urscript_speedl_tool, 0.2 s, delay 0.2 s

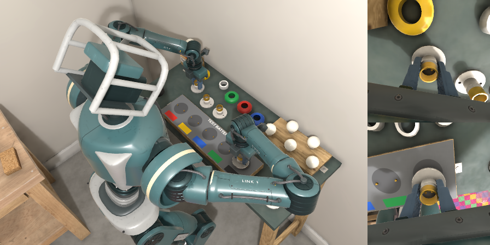R 88 1115 628, 0 100 0, 66 0 -75, 28. L -67 1170 1050, 1 100 0, 64 0 -77, 28. Base. Camera 1195, -9 81 58, 99 11 0

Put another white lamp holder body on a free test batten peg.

speedl(in_tool([0.007, 0.001, 0.016, 0.00, 0.00, 0.00]), a=5) # right
rq_move(205) # right
speedl(in_tool([0.000, 0.000, 0.000, 0.00, 0.00, 0.00]), a=5) # left
rq_move(205) # left
set_base([0.000, 0.000, 0.00])
